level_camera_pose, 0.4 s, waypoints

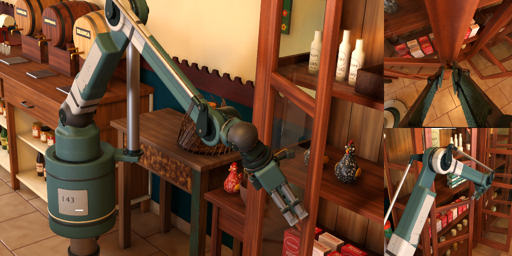R 328 827 1531, 56 82 13, 23 -1 -97, 25. Camera 1935, 1 35 94, 100 -3 0
R582707633556582513523499403025

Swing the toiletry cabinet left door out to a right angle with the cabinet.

R559707632557582501503499400001
